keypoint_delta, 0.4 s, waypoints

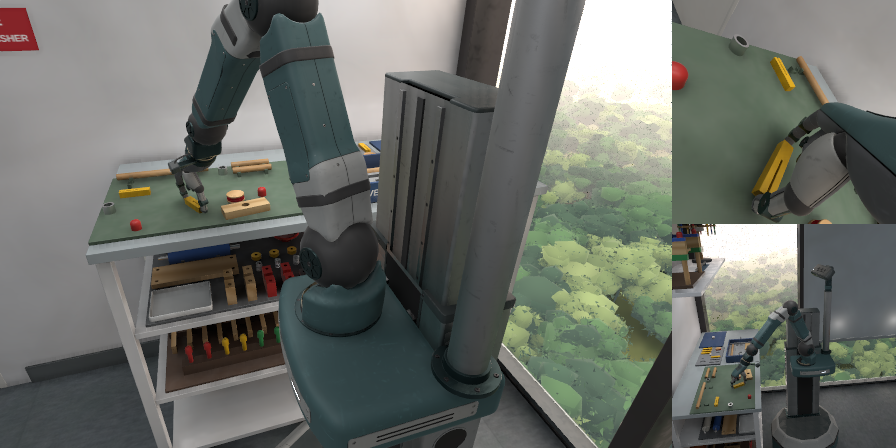R -339 435 885, 4 100 5, -72 0 70, 46, tips 15 5 124, 15 88 125, 7 44 67. Base. Camera 460, 0 49 87, 100 -1 0

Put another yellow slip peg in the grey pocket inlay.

R490499482514495553522495515t500506500i500494500m500500500 B500500500
